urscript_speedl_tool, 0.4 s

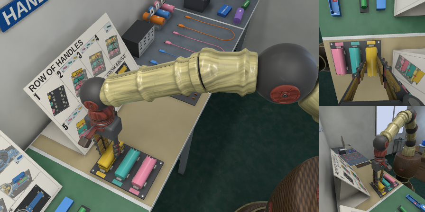R -141 799 447, 0 100 0, -89 0 45, 34. Camera 864, 2 79 62, 100 -2 0

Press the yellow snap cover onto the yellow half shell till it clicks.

speedl(in_tool([-0.004, 0.001, -0.001, 0.00, 0.00, 0.00]), a=5)
rq_move(200)
